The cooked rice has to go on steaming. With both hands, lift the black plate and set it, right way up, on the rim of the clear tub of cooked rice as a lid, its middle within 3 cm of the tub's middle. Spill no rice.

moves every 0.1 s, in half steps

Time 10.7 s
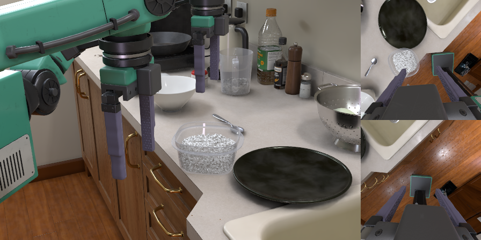C523 R482579400500600500462500408080e428534353 L513579484500600500462500408080e448538515

R497498498 L496498500
R497504498 L497504498
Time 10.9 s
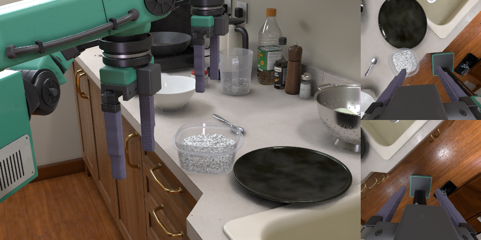C523 R482579400500600500462500408080e428534353 L513579484500600500462500408080e448538515

R496518500e502520501 L497518498e503518499
R497536501e502536501 L498534499e501536498
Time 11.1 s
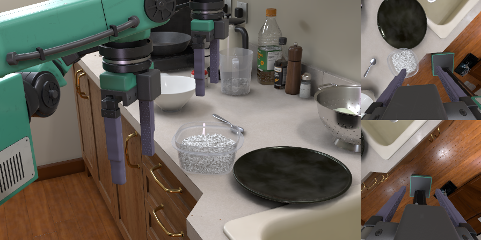C523 R481582400500600500462500408080e428535353 L513582484500600500462500408080e448539515

R498544499e502546501 L497544501e501544498
R498544499e502544501 L497544501e500544500
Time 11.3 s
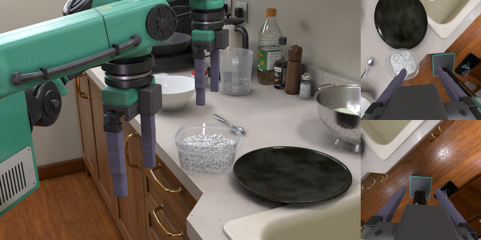C523 R482588400500600500462500408080e428540353 L513587484500600500462500408080e448544515

R497538498e502542501 L497538498e501540498
R496522500e501532503 L497522498e502530497
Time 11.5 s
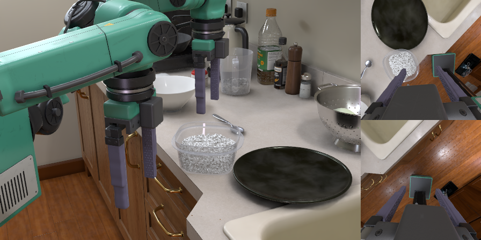C523 R482592400500600500462500408080e428545353 L513591484500600500462500408080e448549515

Le502512497
L496498500
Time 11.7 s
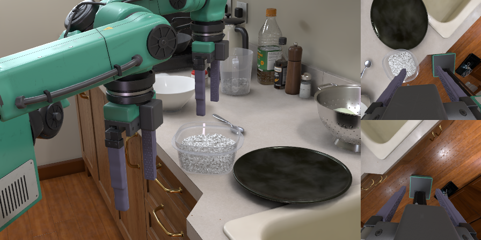C523 R482592400500600500462500408080e428546353 L513591484500600500462500408080e448551515

R497500498
hold
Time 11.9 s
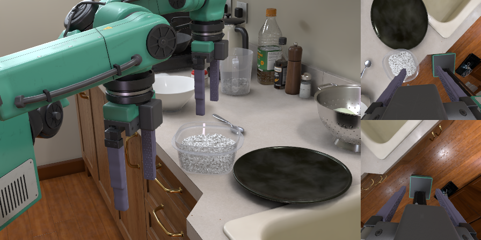C523 R482592400500600500462500408080e428546353 L513591484500600500462500408080e448550515

hold
R514504518509502494494 L512502515495496497495
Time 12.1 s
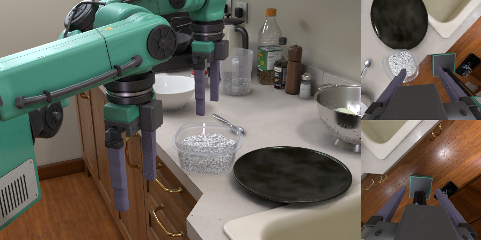C523 R482592400500600500462501408080e428546353 L513591485500600500462500407080e448550515

R532508539516506486486 L526504533490490494486
R548514556522508483500 L539506551485486493500
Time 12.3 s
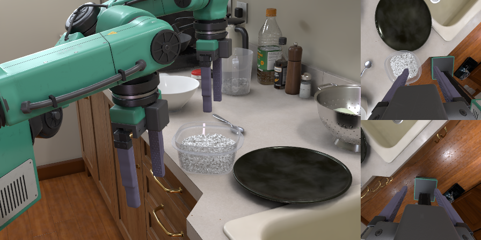C523 R485593404504600505460507409073e429547353 L516592487502600496465497406066e448553517

R555518563526510481484 L545506559484484492492
R558522565528510478500 L549508561484484492500
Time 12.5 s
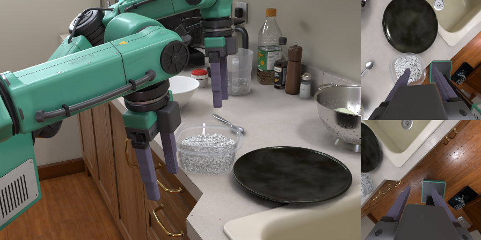C523 R493595412513598517457521412057e432550354 L522593496506599488472490405058e449555518

R558524565529510476491 L549506561482482491492
R557526564529510476500e517522503 L547506560482482491500
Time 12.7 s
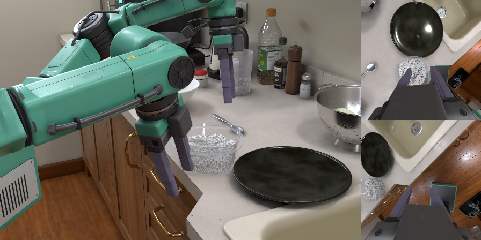C523 R499598419522594526456533416048e434552354 L528594502509598482478484404050e451558518

R555528563528512478491 L546510562483482489492
R555530563528510478500 L546516562485482490500
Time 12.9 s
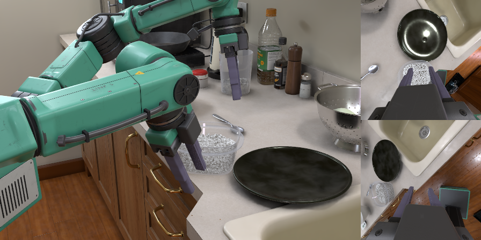C523 R505602426530589534456544422039e435555355 L533595509514596476483478404042e453559518

R557530564529510476492 L547520560485482490491
R556532561531510477500 L549526557483482489500
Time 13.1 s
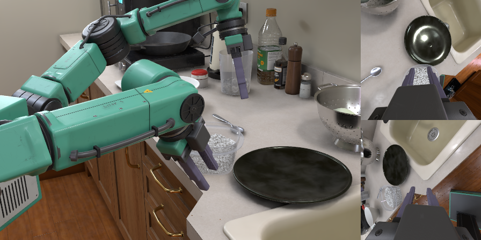C523 R512605433538582542457556429031e438558356 L538598516518594471489473404033e456560517

R554534557531510477489 L547534553482484491491
R552536556529510476500 L542542545482484491500
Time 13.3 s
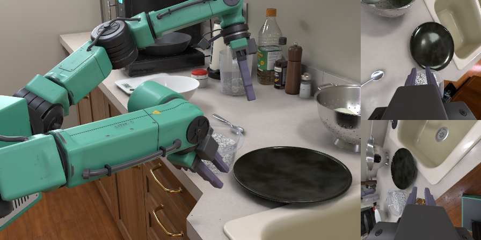C523 R518609439546574549460566437020e440563356 L543602522523591466494466406024e461562514

R550536555528510478500 L539550536485482490500
R549538554528512478500 L532560527483482489500
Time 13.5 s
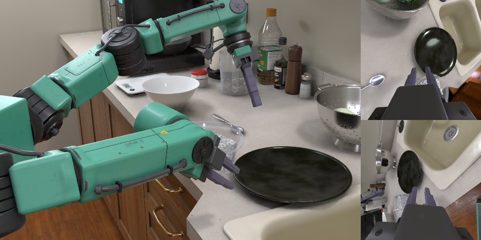C523 R524613445553565554463575446020e443567358 L548608525528588462499461408024e466565511

R548540551528512478500 L528566520483484489500
R541540547525510478500 L519566512485484490500
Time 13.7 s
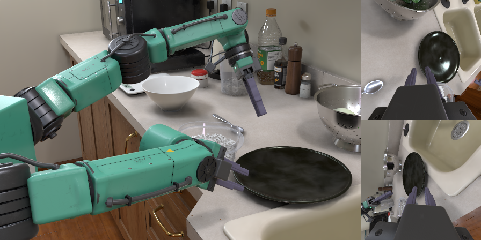C523 R529618451560555558467583455020e445572361 L551616527533584458503455411024e469569509

R537540540524508480500 L512562500485484493500
R524534529521506482500 L506550494487488494500
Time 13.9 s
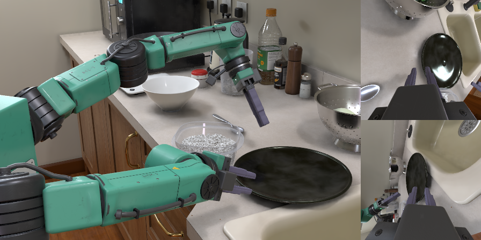C523 R533622455565546560471588463020e447576365 L552623527538581455506450414024e467573513

R514528518516506486500 L501536491492492495500
R507516507 L498520492495496497500
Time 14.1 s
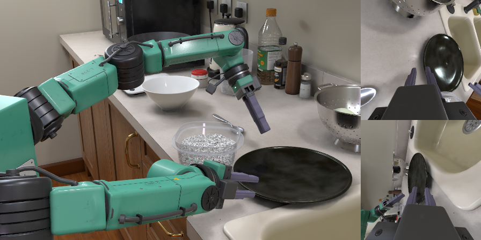C523 R534625457568541561474591468020e448579368 L553626527540579454508447415024e465575515

L494504494498498499500
R497500498
